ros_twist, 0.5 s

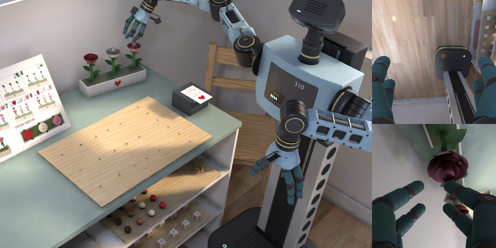R 169 -817 1013, 47 -19 -86, 38 92 0, 25, tips 19 -21 131, 19 21 131, -19 21 131, -19 -21 131. L 447 234 1110, 0 0 -100, 0 -100 0, 112, tips 19 66 131, 19 -66 131, -19 -66 131, -19 66 131. Base. Camera 1309 738 2012, -56 -57 -61, -75 66 8

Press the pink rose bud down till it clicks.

right_twist: {linear: {x: 0.002, y: -0.001, z: -0.014}, angular: {x: 0.00, y: 0.00, z: 0.00}}
right_gripper: {position: 0.026}
right_thumb: {thumb_x: 0.000, thumb_y: 0.000, thumb_z: 0.000}
right_index: {index_x: 0.000, index_y: 0.000, index_z: 0.003}
right_middle: {middle_x: 0.000, middle_y: 0.000, middle_z: 0.000}
right_ring: {ring_x: 0.000, ring_y: 0.000, ring_z: 0.000}
left_twist: {linear: {x: 0.000, y: 0.005, z: -0.001}, angular: {x: 0.00, y: 0.00, z: 0.00}}
left_gripper: {position: 0.112}
left_thumb: {thumb_x: 0.000, thumb_y: 0.000, thumb_z: 0.000}
left_index: {index_x: 0.000, index_y: 0.000, index_z: 0.000}
left_middle: {middle_x: 0.000, middle_y: 0.000, middle_z: 0.000}
left_ring: {ring_x: 0.000, ring_y: 0.000, ring_z: 0.000}
cmd_vel: {linear: {x: 0.000, y: 0.000}, angular: {z: 0.000}}
